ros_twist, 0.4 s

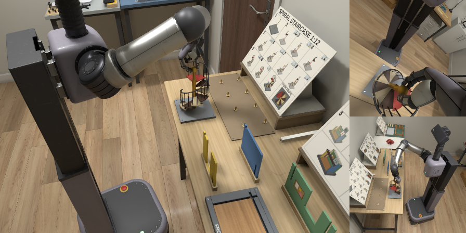R 450 2 220, 35 -23 -91, -77 49 -42, 17, tips 11 23 104, 20 53 105, 5 52 105, -9 34 51. Base. Camera -18 -874 856, 29 68 -67, 90 -43 -5

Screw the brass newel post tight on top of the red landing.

twist: {linear: {x: 0.002, y: 0.001, z: 0.000}, angular: {x: 0.00, y: -0.01, z: -0.90}}
gripper: {position: 0.002}
thumb: {thumb_x: 0.003, thumb_y: 0.014, thumb_z: -0.009}
index: {index_x: -0.002, index_y: -0.008, index_z: -0.004}
middle: {middle_x: 0.001, middle_y: -0.008, middle_z: -0.003}
ring: {ring_x: 0.000, ring_y: 0.003, ring_z: -0.007}
cmd_vel: {linear: {x: 0.000, y: 0.000}, angular: {z: 0.000}}
